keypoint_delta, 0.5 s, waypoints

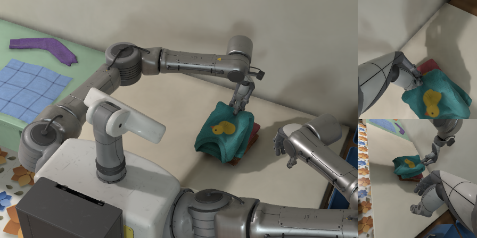R 334 1257 1152, 0 100 0, -33 0 94, 37, tips 14 24 134, 25 77 135, 6 78 135, -11 78 132. L 219 1306 1399, -26 88 -39, -49 -47 -73, 0, tips 17 -42 135, 26 -55 136, 10 -58 137, -11 -51 131. Base. Camera 2219, 2 69 72, 100 -2 0

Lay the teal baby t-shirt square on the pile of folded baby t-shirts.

R500500500501500496498500505t500500500i500500500m500500500r500500500 L514526521491489488491492486t505462480i493523489m496515493r500499500 B500500500
